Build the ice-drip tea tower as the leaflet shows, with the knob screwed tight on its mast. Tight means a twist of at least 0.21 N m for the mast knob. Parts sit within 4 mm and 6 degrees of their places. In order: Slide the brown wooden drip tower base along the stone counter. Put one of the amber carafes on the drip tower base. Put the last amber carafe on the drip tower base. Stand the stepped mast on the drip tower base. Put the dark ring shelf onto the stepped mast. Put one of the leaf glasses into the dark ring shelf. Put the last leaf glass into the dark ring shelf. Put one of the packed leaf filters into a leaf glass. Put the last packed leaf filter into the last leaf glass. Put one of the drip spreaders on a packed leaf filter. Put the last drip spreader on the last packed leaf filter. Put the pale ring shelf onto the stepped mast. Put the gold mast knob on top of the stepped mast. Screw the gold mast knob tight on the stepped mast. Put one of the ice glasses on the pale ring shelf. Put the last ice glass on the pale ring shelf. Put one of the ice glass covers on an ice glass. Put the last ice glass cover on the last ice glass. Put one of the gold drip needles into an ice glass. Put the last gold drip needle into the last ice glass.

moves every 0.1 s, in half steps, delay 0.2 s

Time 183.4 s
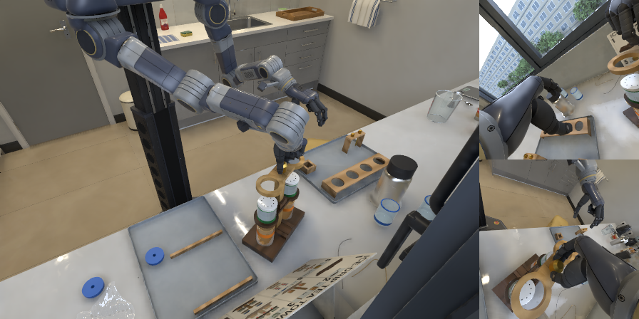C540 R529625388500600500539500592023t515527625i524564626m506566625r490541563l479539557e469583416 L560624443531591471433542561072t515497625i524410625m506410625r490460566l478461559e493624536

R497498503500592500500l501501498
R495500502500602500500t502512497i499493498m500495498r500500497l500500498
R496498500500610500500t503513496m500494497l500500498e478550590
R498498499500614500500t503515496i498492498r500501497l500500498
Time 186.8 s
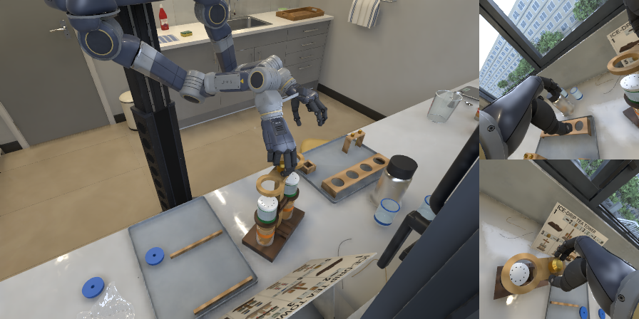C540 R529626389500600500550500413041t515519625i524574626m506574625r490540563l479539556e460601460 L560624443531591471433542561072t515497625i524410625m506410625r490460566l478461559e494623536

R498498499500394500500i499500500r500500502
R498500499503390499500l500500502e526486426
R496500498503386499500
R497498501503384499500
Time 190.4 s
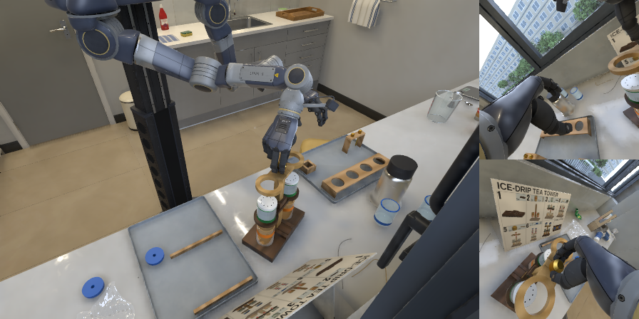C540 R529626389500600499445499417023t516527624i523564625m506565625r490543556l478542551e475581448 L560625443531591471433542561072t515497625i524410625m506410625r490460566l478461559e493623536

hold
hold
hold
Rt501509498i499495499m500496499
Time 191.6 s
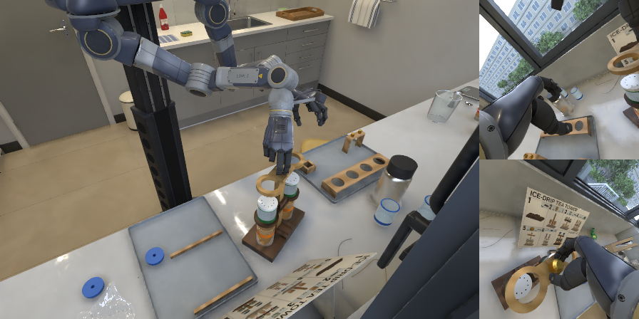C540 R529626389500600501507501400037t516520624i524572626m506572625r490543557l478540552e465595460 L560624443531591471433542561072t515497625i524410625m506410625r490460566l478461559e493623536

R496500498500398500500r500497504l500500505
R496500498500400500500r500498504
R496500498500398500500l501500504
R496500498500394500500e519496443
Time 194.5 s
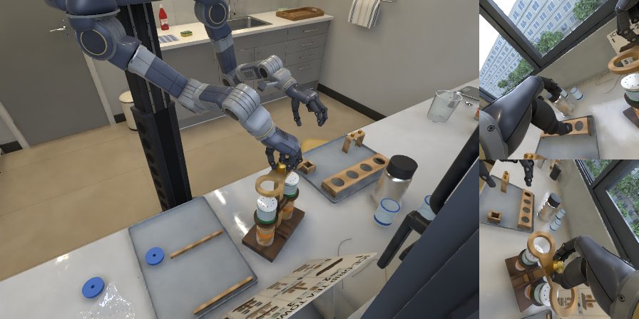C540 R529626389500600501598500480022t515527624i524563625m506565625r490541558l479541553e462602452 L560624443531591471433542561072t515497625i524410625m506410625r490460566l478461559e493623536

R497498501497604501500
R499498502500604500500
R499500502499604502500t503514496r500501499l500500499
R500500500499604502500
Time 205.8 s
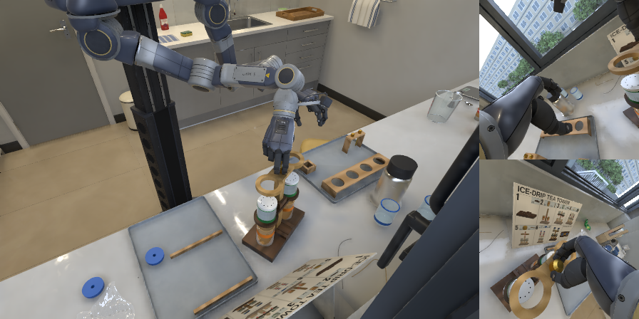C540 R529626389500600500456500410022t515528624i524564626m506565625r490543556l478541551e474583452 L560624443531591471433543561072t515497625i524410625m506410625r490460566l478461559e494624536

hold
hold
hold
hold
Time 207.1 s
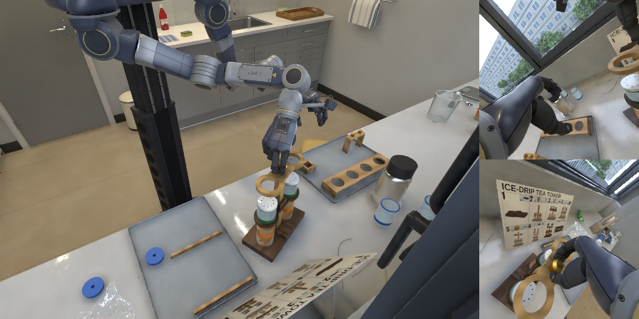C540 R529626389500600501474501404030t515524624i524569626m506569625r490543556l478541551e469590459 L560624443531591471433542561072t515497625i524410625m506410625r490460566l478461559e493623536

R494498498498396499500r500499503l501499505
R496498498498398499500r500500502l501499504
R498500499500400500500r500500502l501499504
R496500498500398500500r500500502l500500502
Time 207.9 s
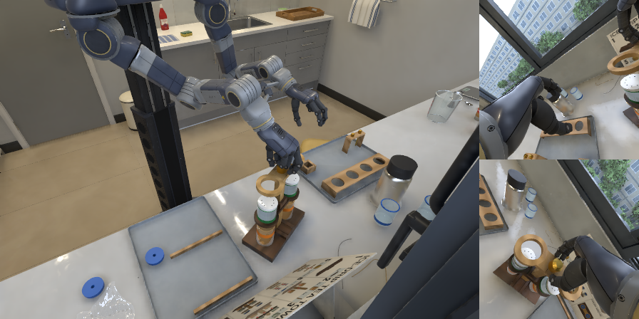C540 R529626389499600499596500474040t515519624i524574626m506574626r490541563l478539559e462602449 L560624443531591471433542561072t515497625i524410625m506410625r490460566l478461559e493623536

R496498500502392501500t500505500i500494500m500494500r500499502
R494498500504416502500
R493498501504444502500t500505500i500494500m500494500
R495498502502472501500t500504500i500494500m500494500
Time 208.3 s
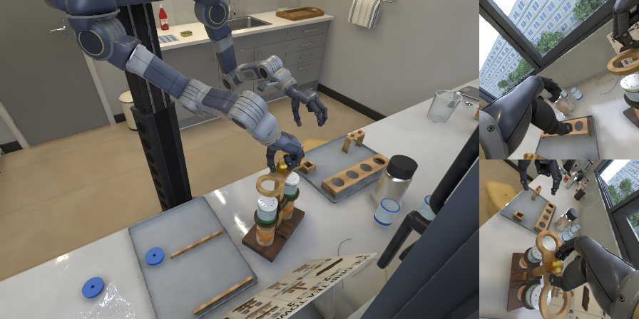C540 R529626388500600499585501552034t515522624i524571626m506571626r490540566l479539560e467594431 L560624443531591471433542561072t515497625i524410625m506410625r490460566l478461559e493623536

Rt500504500i500494500m500494500
Rt500501500i500493500m500494500
Rt500505499i500497499m500498499r500500499
Rt501511497i499496498m500497498r500500497l500500498
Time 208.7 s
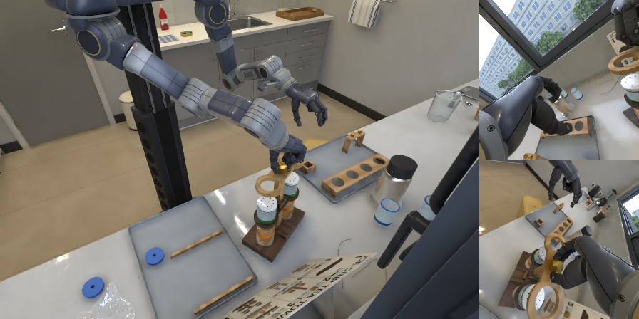C540 R529626389500600500574500567025t515525625i524565626m506565626r490540566l479539560e468592427 L560624443531591471433543561072t515497625i524410625m506410625r490460566l478461559e493623536

R496500500500504500500t502517496i499495498m500495497l501500497
R496498500500518500500i499494498r500500497
R497498501500540500500i499492497m500492497r500500497l501501497e496514535
R497498501500574500500r500500497
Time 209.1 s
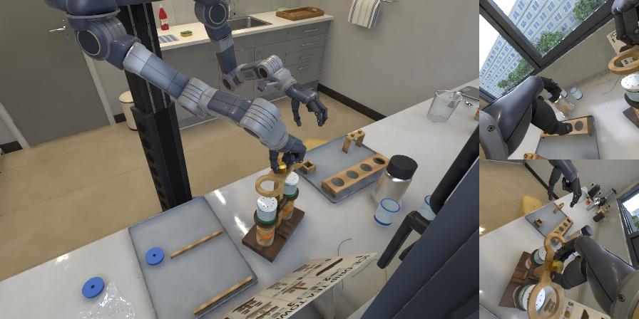C540 R529626388500600500576500564023t515527624i524565626m506565625r490540564l479539557e468593429 L560624443531591471433542561072t515497625i524410625m506410625r490460566l478461559e493623536

R497498503500602500500i499492498r500500497l500500498
R497498503498612499500m499492497r500500497l500500498e473536593
R497498501498612499500
R497498501500610500500r500501498l500501498
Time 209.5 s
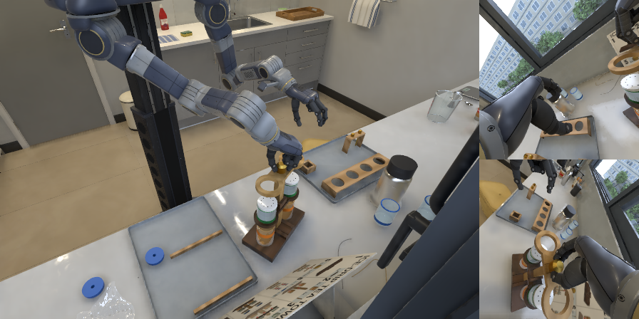C540 R529626389499600500600501509023t514527624i524564625m507565625r491540560l479540554e463600446 L560624443531591471433542561072t515497625i524410625m506410625r490460566l478461559e493623536

R498498499500606500500e486498561
R498498499497604501500
R497498501497604501500t503514496i498492498r499501499l500501499
R497498501499604502500
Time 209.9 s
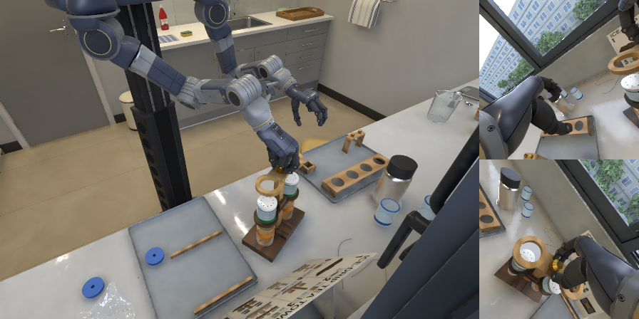C540 R529626389500600501574501433023t514527624i525564625m506565625r491541558l479541552e460601460 L560624443531591471433542561072t515497625i524410625m506410625r490460566l478461559e493623536

R498498499499606502500
R498498499499606502500t503514496r500501499
R498498499498608499500
R496498498498596499500
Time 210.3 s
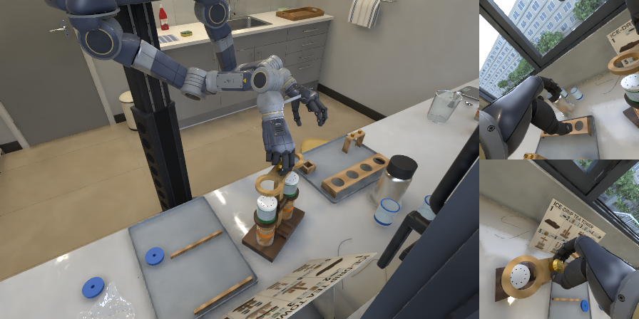C540 R529626389500600501504501400023t514527624i524564626m506565625r490541557l478542552e467593459 L560624443531591471433542561072t515497625i524410625m506410625r490460566l478461559e493623536

R496496498500568500500
R496496498500540500500
R496496500500518500500
R496496500t505515497r500501499l500500499
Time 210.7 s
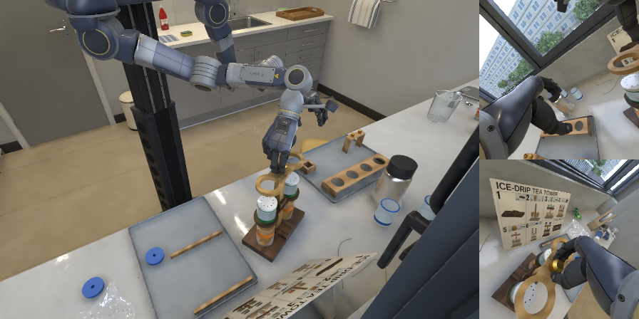C540 R529626389500600500446500416022t514527624i524564626m506564625r490542556l478542551e474581449 L560625443531591471433542561072t515497625i524410625m506410625r490460566l478461559e493623536

hold
hold
R496498500500498500500t503508498i499496499m500496499
R496498500500494500500t500501500i500499500m500499500
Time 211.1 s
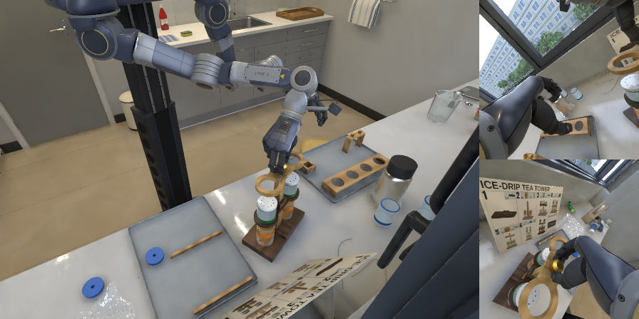C540 R529626389500600500442500418022t514527624i524564626m506565625r490543555l478542551e475581448 L560624443531591471433542561072t515497625i524410625m506410625r490460566l478461559e493623536

R496498500500484500500t500499500i500501500m500501500l500500501
R496498500500470500500t500498500i500503500m500503500e489520528
R496500500501440498500t500497499i500504499m500504499
R496500500501412498500t500494500i500508500m500508500r500499502l500500501
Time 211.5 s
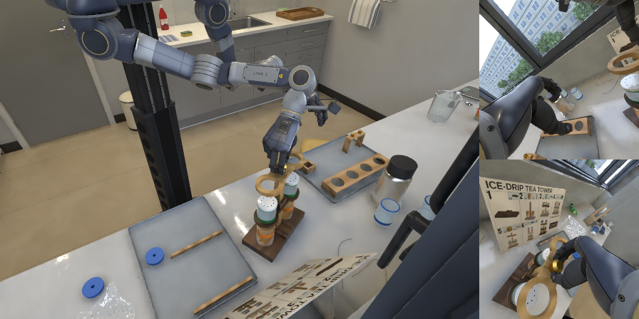C540 R529626388500600500450500413026t514525625i524565626m506566626r490543555l478542551e473584452 L560624443531591471433542561072t515497625i524410625m506410625r490460566l478461559e493623536

R496498500500398500500t501495500i500507500m500507500r500498506l501499504
R496498500500396500500r500499504l501498505e458546528
R496500498498398499500r500497504
R496500498498398499500r500499505
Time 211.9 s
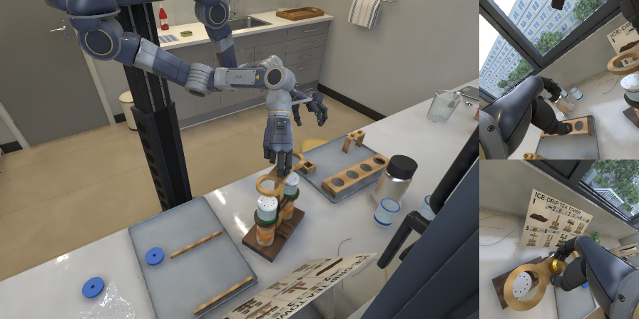C540 R529626389500600501514501401039t514519624i524573626m506574626r490541559l478541554e463596462 L560624443531591471433542561072t515497625i524410625m506410625r490460566l478461559e494623536

R496498498498410499500t501506500i499494500m500495500r500500505l501499504
R496498498498436499500t501505500
R496500500500462500500t500505500i500494500m500495500
R497500501502482501500t500504500i500494500m500495500
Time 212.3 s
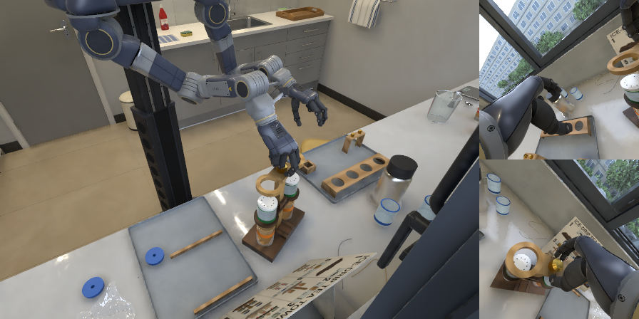C540 R529626388500600499574499433034t515522624i524571626m506572626r490540565l479539559e460601459 L560624443531591471433542561072t515497625i524410625m506410625r490460566l478461559e494623536

Rt500504500i500494500m500495500
Rt500501500i500499500m500495500
Rt500499500m500495500
Rm500494500
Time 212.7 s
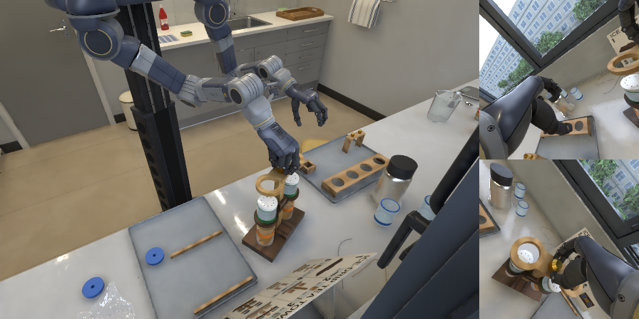C540 R529626389500600500582500443025t515525625i524566626m506565626r490540566l479539560e460601458 L560624443531591471433542561072t515497625i524410625m506410625r490460566l478461559e493623536

Rt501511498i499492498m500496498l500500499
Rt502525493i498487496m500492495r500500497l500500498
R496500500500514500500t502525492l501500497e502494512
R496500500500548500500t503526491i498486495m500489495r500500497
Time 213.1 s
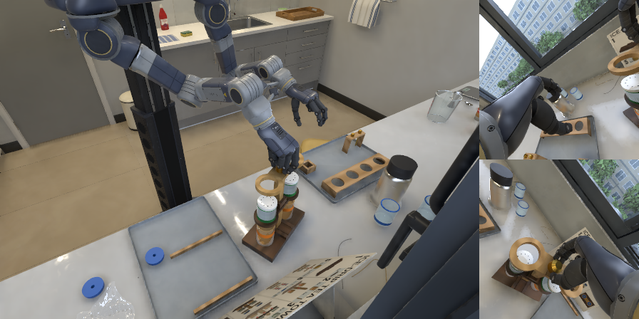C540 R529626389500600500582500443023t515525624i524564626m506562625r490540566l479539559e460601458 L560624443531591471433542561072t515497625i524410625m506410625r490460566l478461559e493623536

R497498503500576500500t503526491i498485495r500500497l501501497
R497498501500586500500t506529490i497484495m499486494r500500497
R498498499498574499500t508532487i497483494m499484493r500500497l500500498
R498498499498540499500t510535485i497482493m499483492r500500497l500500498
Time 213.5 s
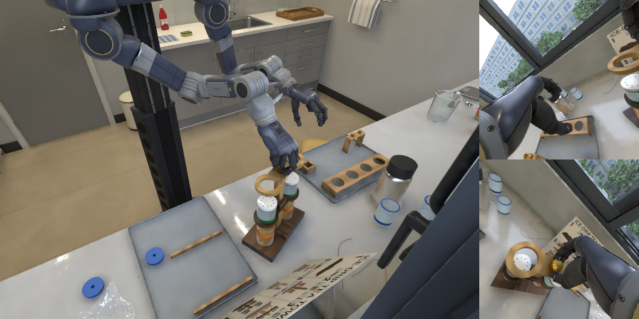C540 R529626389500600501553501415021t511528624i524564625m507563625r490540561l479539556e461598462 L560624443531591471433542561072t515497625i524410625m506410625r490460566l478461559e493623536

Rt512535485l500500498
R494496500500504500500t513534485m498482491r499501498l500501498
R494496500500502500500t514534485
hold
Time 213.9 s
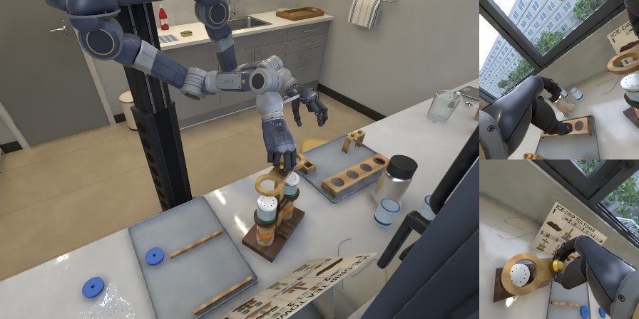C540 R529626388500600500529500404020t509529624i525562625m508564625r491540558l479540553e462597462 L560624443531591471433542561072t515497625i524410625m506410625r490460566l478461559e493623536

R497498501500506500500t514534485r500501499l500501499
R496498500500518500500
R496498500500526500500
R496498500500530500500t515535485i495482493r500501499l500501499
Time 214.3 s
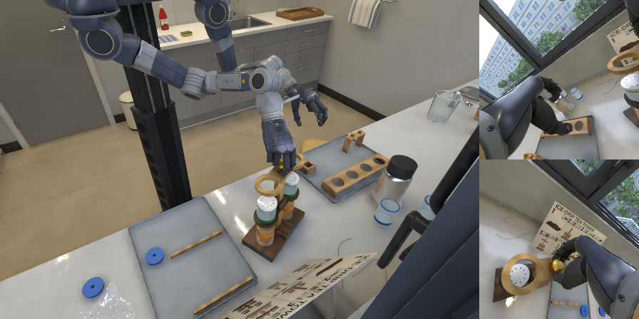C540 R529626389500600499526499403020t510529624i526563625m507564625r490541557l478541552e463597462 L560624443531591471433542561072t515497625i524410625m506410625r490460566l478461559e493623536

R496496498500528500500
hold
Rt516535484r500501500
hold
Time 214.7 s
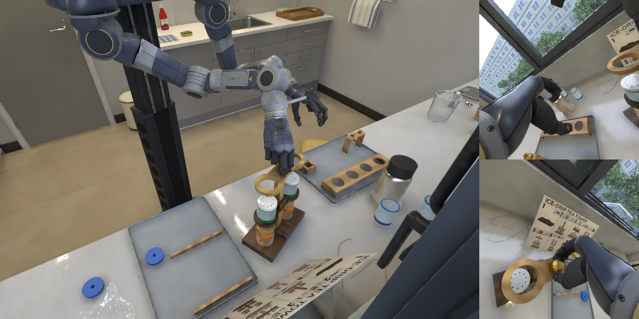C540 R529626388500600499507499400019t511528624i524563625m507562625r490542556l478542551e465594461 L560624443531591471433542561072t515497625i524410625m506410625r490460566l478461559e493623536

R497498501
R497498501500508500500t517535484
R497498501502520501500e512482496
R497498501502524501500i496479492m499486494
R498498499500516500500
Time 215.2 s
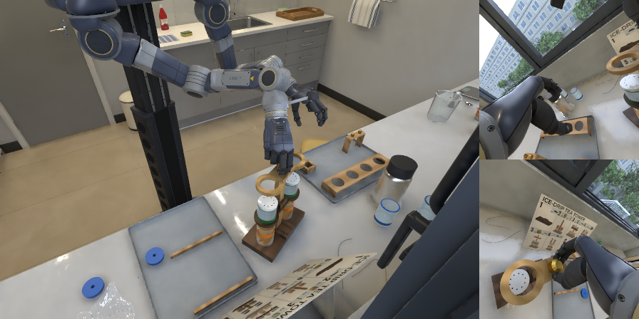C540 R529626389500600499503499400019t513529624i524564626m506561624r490543556l478542551e466593461 L560624443531591471433542561072t515497625i524410625m506410625r490460566l478461559e493623536

hold
Ri497476491m499494497
Rt510529487i498474490
R498494499t509528487m500501500
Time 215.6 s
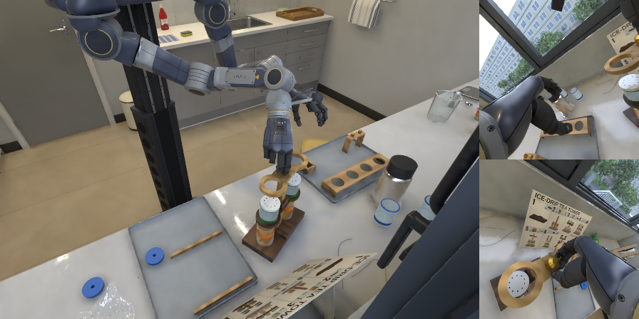C540 R529626389500600499495499400010t517533623i523567626m505548619r490543556l478542551e467592460 L560624443531591471433542561072t515497625i524410625m506410625r490460566l478461559e494623536

R498482499
R500472500
R500460500
R498450499t504518494i495484495
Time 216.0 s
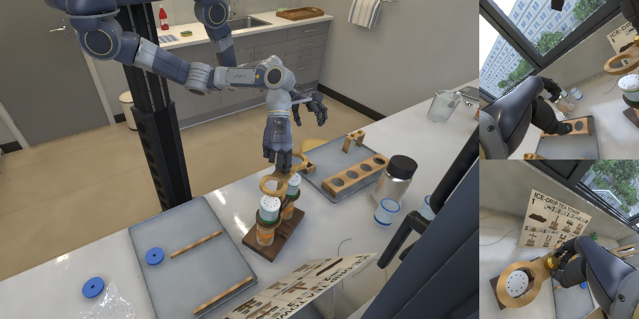C540 R529626389499600500494500400011t519532623i527567626m505549619r490543556l478542551e467592460 L560625443531591471433542561072t515497625i524410625m506410625r490460566l478461559e494623536

R495450502t500503499i499497499
R492464503t500499500i500501500m500501500
R496466500501500498500t500498500i501502500m500503501
R496478498t499493501i500506500m500510503r500499502l500499501
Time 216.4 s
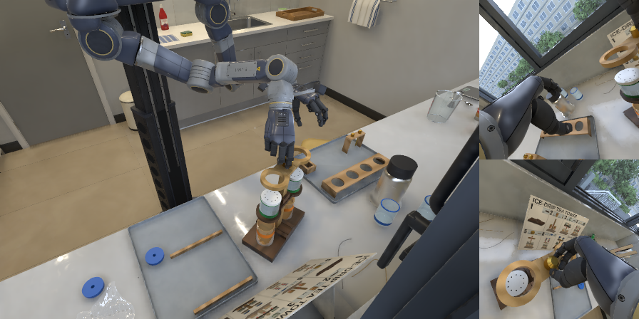C540 R529618389499600499494499400012t519531624i526568626m505549619r490543556l478542551e469588461 L560624443531591471433543561072t515497625i524410625m506410625r490460566l478461559e493623536

R499492497t498486501i499512500m500521505r500497503l500499503
Rt497485500i498511499m501522504r500498506l501498506
Rt497490500i498506499m501517503r500500504l501499503
Rm501509501r500500503l500500502
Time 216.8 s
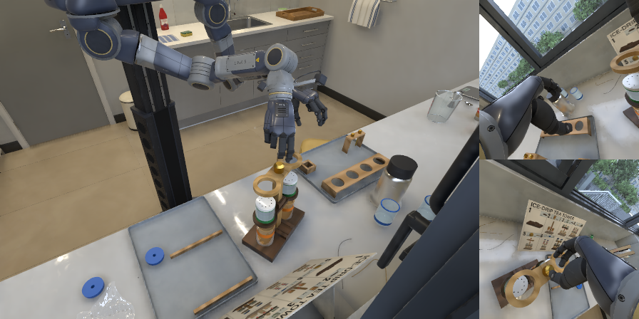C540 R529614389500600500494500400034t518522624i526576626m505565623r490541559l478541553e470587460 L560625443531591471433542561072t515497625i524410625m506410625r490460566l478461559e494623536

Rm500505501r500500502l500500502
hold
Rr500500502
Rr500500502l500500502
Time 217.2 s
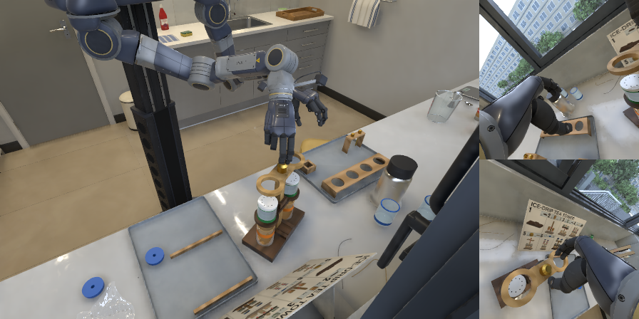C540 R529614389500600500494500400050t516514624i524579625m506579625r490541563l478540557e470587460 L560624443531591471433543561072t515497625i524410625m506410625r490460566l478461559e493623536

hold
R496500500r500500502
Rl501499501
hold
hold
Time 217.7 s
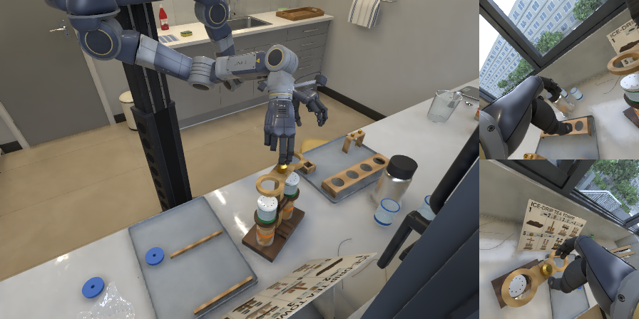C540 R529614389500600500494500400050t516514624i524579625m506579625r490541566l479539560e470587460 L560624443531591471433542561072t515497625i524410625m506410625r490460566l478461559e493623536

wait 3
R498508499500476500500e492508510
R500516500500452500500
R498518499500444500500
R498520499501442498500
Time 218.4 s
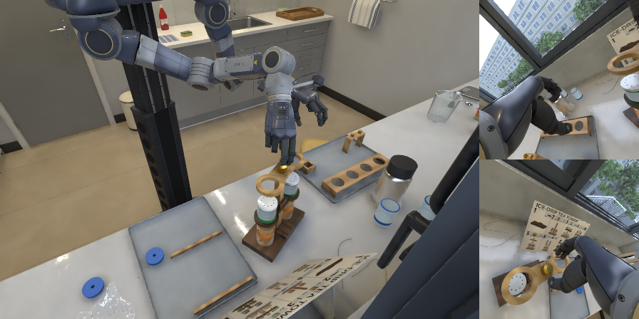C540 R529616389500600500512500401050t516514624i524579625m506579625r490541566l479539560e468589462 L560624443531591471433542561072t515497625i524410625m506410625r490460566l478461559e493623536

R496526498501444498500
R498532499500446500500
R497534501500452500500
R496530500500462500500e489518495
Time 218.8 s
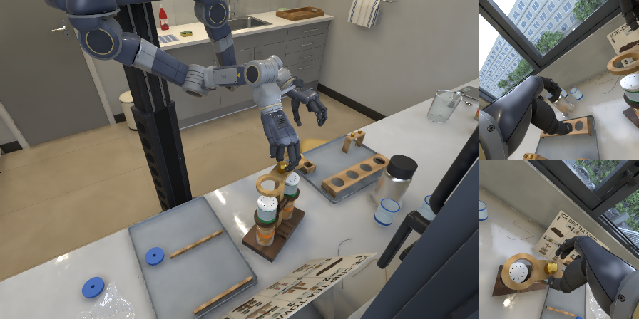C540 R530622389500600500552500415050t515514624i524579625m506579625r490541566l479539560e463596462 L560624443531591471433542561072t515497625i524410625m506410625r490460566l478461559e493623536

R496518498500480500500e496508498
Re499502497
hold
R496500500501500498500
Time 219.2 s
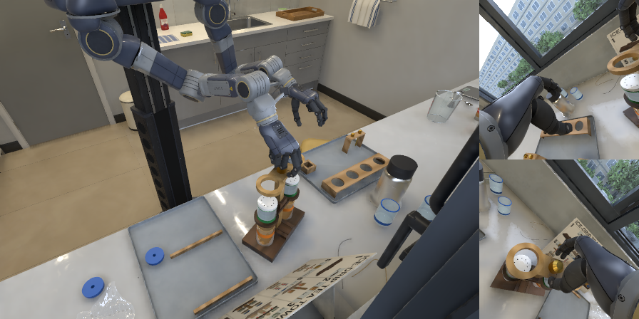C540 R530626389500600500566500425050t515514624i524579625m506579625r490541566l479539560e462599462 L560624443531591471433542561072t515497625i524410625m506410625r490460566l478461559e494623536

hold
hold
Rt500504500i500496500m500496500
R497498501500498500500t500505500i500495500m500495500
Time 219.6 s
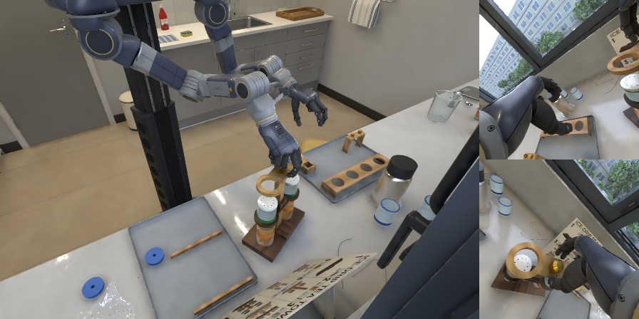C540 R530626389500600500567500425050t515514624i524579625m506579625r490541566l479539560e461599462 L560624443531591471433542561072t515497625i524410625m506410625r490460566l478461559e493623536

Ri500495500m500495500
R496498498500502500500t499504500i500495500m500495500
R496498498500502500500t499504500i500495500m500495500
Ri500495500m500495500
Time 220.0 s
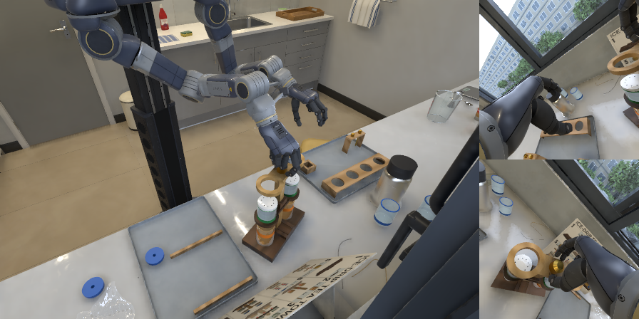C540 R530626389500600500567500425039t515519624i524573625m506573625r490541566l479539560e461599462 L560624443531591471433542561072t515497625i524410625m506410625r490460566l478461559e493623536

Rt500503500i500495500m500495500
Rt500504500i500495500m500495500
Rt500504500i500495500m500495500
Rt500504500i500495500m500495500
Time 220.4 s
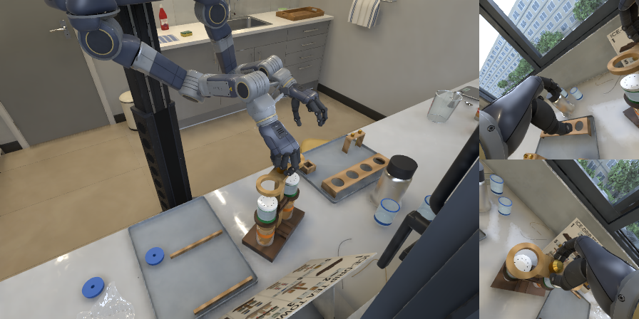C540 R530626389500600500567500425028t515524624i524567625m506566625r490541566l479539560e461599462 L560624443531591471433542561072t515497625i524410625m506410625r490460566l478461559e493623536

Rt500499500i500495500m501500500
R496500500500502500500t501513497i499495498m500494497r500500498l500500499
R496500500500516500500t503527491i498489496m499488494r500500497l500500497
R497500501500530500500t504537485i497484494m499484492
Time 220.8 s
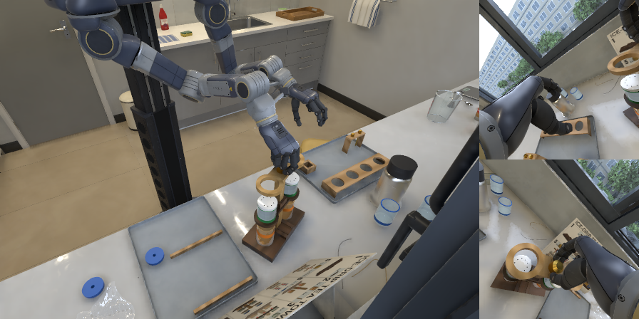C540 R530626389500600500566500425024t515524624i524563626m507564625r490541566l479539559e461599462 L560624443531591471433542561072t515497625i524410625m506410625r490460566l478461559e493623536

R497498501500536500500i497484494r500500497l501500497
R496498500500536500500i497484494m499482492r500500497
R498498499500534500500t507531489i498486495m499483493l501501498
R498498499498530499500t509534486i497484494m499481491r500500497l500500498e512484503
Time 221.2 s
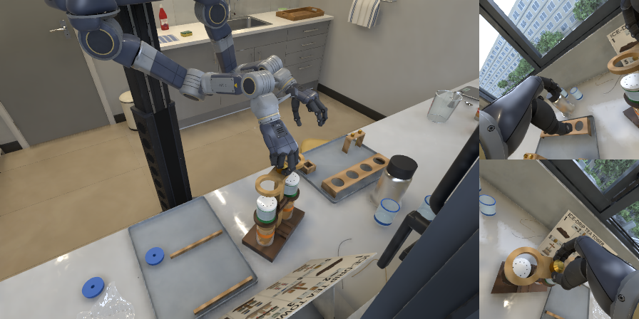C540 R530626389500600500546500411021t511527623i524562625m506565625r491540562l479539556e462597463 L560624443531591471433542561072t515497625i524410625m506410625r490460566l478461559e493623536

R496498498500518500500l500500498
R496498500500506500500t512534486r499500497l500500498
R494498498500502500500m498480491l500501498
hold
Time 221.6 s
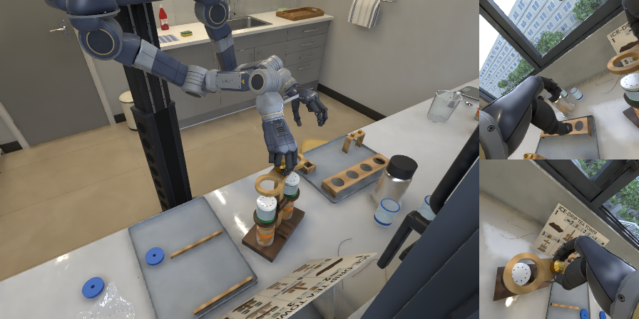C540 R530626389500600500533500406020t509528623i524561625m507565625r490540559l479540553e463596464 L560624443531591471433542561072t515497625i524410625m506410625r490460566l478461559e493623536

Rt514535485r500501498l500501499
hold
R496496500
Rt515535486m501482492r500502499l500501499
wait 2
R494496500500510500500
